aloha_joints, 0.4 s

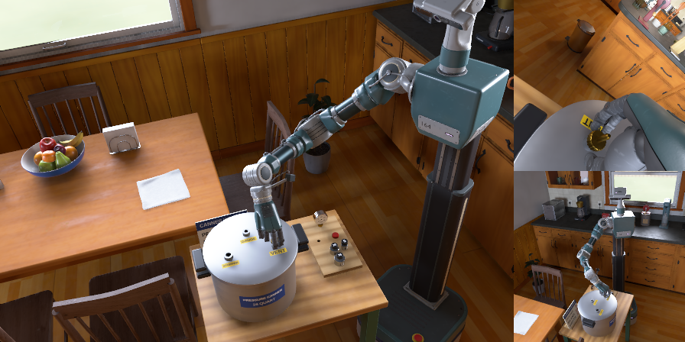R joints 33 38 -26 78 74 -74 -54, 576 -223 962, 0 -1 -100, 46 89 0, 28, tips 15 25 124, 25 68 125, 5 67 125, -10 41 60, -22 40 55. Torso joints 852. Base. Camera 1223 570 2089, -47 -62 -63, -75 66 -9
[0.575, 0.669, -0.446, 1.363, 1.288, -1.289, -0.934, 0.29, 0.015, 0.025, 0.124, 0.025, 0.068, 0.125, 0.005, 0.067, 0.125, -0.010, 0.041, 0.060, -0.022, 0.040, 0.055, 0.852, 0.000, 0.000, 0.000]

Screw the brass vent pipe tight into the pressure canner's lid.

[0.837, 0.557, -0.598, 0.975, 1.433, -1.659, -1.670, 0.23, 0.015, 0.029, 0.124, 0.024, 0.062, 0.125, 0.006, 0.068, 0.126, -0.010, 0.040, 0.066, -0.021, 0.039, 0.060, 0.852, 0.000, 0.000, 0.000]
